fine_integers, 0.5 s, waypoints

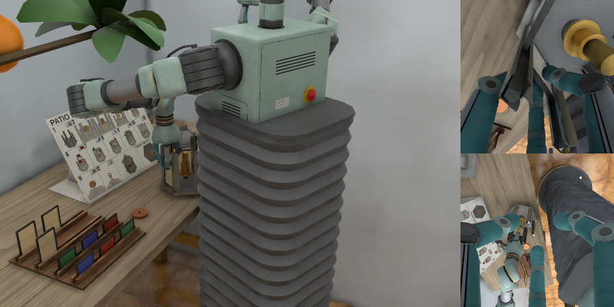R 341 -238 509, 0 0 -100, -95 32 0, 44, tips 0 -30 147, 26 15 147, -26 15 146. L 386 87 103, 0 -3 -100, -6 -100 3, 7, tips 0 15 147, 8 -7 146, -8 -6 146. Base. Camera -863 939 854, 67 -61 -43, -67 -74 1
34129,-23842,50857,18367,-25479,-7,4370,0,-2988,14659,2570,1495,14666,-2582,1516,14639,38637,8716,10256,31151,-932,-35,747,0,1488,14664,751,-654,14626,-814,-641,14646,0,0,0

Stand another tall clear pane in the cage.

34176,-23886,50833,18390,-25502,-56,4392,0,-2994,14607,2574,1508,14660,-2628,1537,14633,38666,8716,10834,31148,-929,-35,1958,0,1796,14618,1546,-851,14622,-1577,-923,14649,9,12,-7
